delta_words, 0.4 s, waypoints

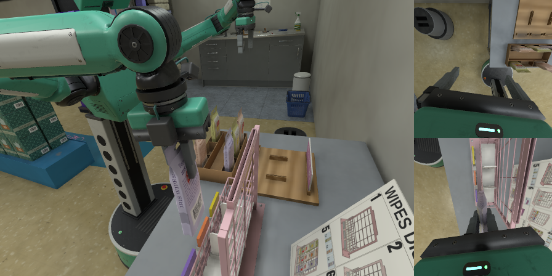R -61 235 296, 7 100 -1, 98 -7 -20, 16. L 158 169 1043, 0 100 0, -49 0 -87, 110. Base. Camera 562, -5 51 86, 100 9 0

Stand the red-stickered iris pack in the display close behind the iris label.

R right 10 down 62 near 32 cw 8 close 2 L right 0 B500500500
